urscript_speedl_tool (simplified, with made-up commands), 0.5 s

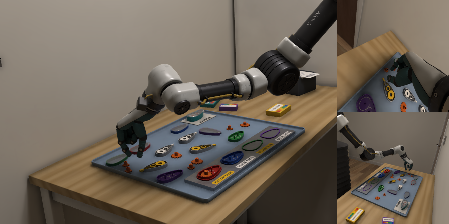R -130 481 1134, 1 100 0, -92 1 39, 7, tips 15 31 125, 16 62 125, 6 44 74, -10 41 66, -21 39 60. Base. Camera 546, -2 31 95, 100 8 0

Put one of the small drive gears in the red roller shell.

speedl(in_tool([0.000, 0.038, 0.008, 0.00, 0.00, -0.07]), a=5)
rq_move(236)
set_thumb([0.000, 0.000, 0.000])
set_index([0.000, 0.000, 0.000])
set_middle([0.000, 0.000, 0.000])
set_ring([0.000, 0.000, 0.000])
set_little([0.000, 0.000, 0.000])
set_base([0.000, 0.000, 0.000])
